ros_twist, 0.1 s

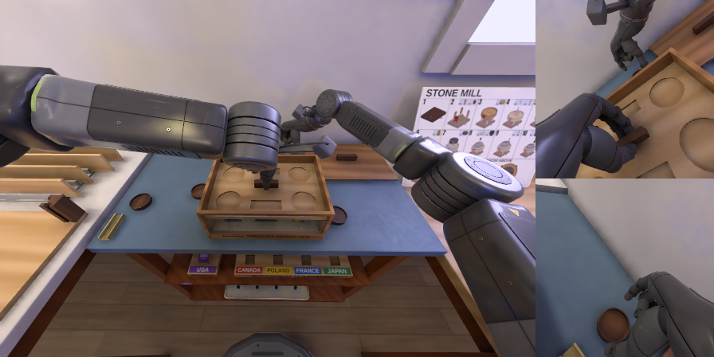R 711 -59 48, -14 22 -97, 82 57 0, 46, tips 15 5 125, 15 88 125, 6 44 74, -10 41 66, -22 39 59. L 504 3 110, 2 0 -100, -100 0 -2, 9, tips 15 -34 124, 23 -58 125, 6 -58 125, -11 -43 56, -22 -42 51. Base. Head 0 32. Camera 204 -1 431, 70 0 -72, 0 -100 0

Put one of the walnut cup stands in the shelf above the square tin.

right_twist: {linear: {x: 0.002, y: 0.004, z: -0.047}, angular: {x: 0.00, y: 0.00, z: 0.00}}
right_gripper: {position: 0.046}
right_thumb: {thumb_x: 0.000, thumb_y: 0.000, thumb_z: 0.000}
right_index: {index_x: 0.000, index_y: 0.000, index_z: 0.000}
right_middle: {middle_x: 0.000, middle_y: 0.000, middle_z: 0.000}
right_ring: {ring_x: 0.000, ring_y: 0.000, ring_z: 0.000}
right_little: {little_x: 0.000, little_y: 0.000, little_z: 0.000}
left_twist: {linear: {x: 0.000, y: 0.000, z: 0.000}, angular: {x: 0.00, y: 0.00, z: 0.00}}
left_gripper: {position: 0.000}
left_thumb: {thumb_x: 0.004, thumb_y: 0.010, thumb_z: 0.008}
left_index: {index_x: 0.002, index_y: -0.010, index_z: 0.005}
left_middle: {middle_x: 0.003, middle_y: -0.009, middle_z: 0.005}
left_ring: {ring_x: 0.000, ring_y: 0.000, ring_z: 0.000}
left_little: {little_x: 0.000, little_y: 0.000, little_z: 0.000}
cmd_vel: {linear: {x: 0.000, y: 0.000}, angular: {z: 0.00}}
head: {pan: 0.00, tilt: 0.00}
